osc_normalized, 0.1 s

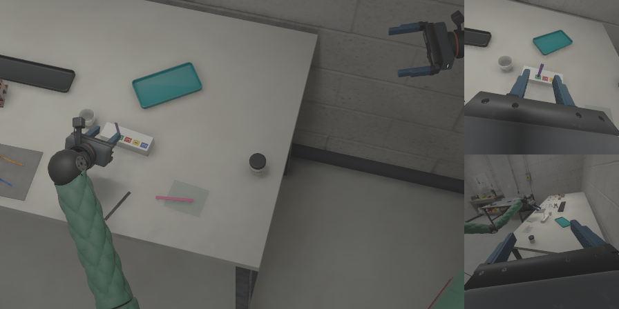R 691 -475 320, 51 86 -9, 86 -50 5, 110. L 1017 181 130, 46 -68 -57, -83 -56 0, 46. Camera 54 468 1746, 39 -28 -88, -58 -81 0

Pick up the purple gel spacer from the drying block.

[0.000, 0.000, 0.000, 0.000, 0.000, 0.000, -1.00, 0.006, -0.008, -0.008, -0.004, 0.005, 0.000, 0.16]
